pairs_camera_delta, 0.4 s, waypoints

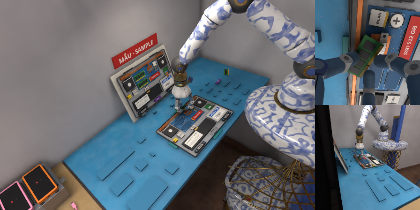R 128 13 1045, 13 74 66, 41 56 -72, 23, tips 0 -22 147, 14 11 145, -14 11 145. Base. Camera 775, -12 -73 -67

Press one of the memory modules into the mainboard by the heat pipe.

position x=-12 y=+42 z=-29 rotation rx=-2.2 ry=-12.9 rz=-11.5 grip=-15 thumb thumb_x=+0 thumb_y=+6 thumb_z=-2 index index_x=-2 index_y=-5 index_z=-1 middle middle_x=+2 middle_y=-4 middle_z=-2 | base forward=+0 left=+0 turn_left=+0.0
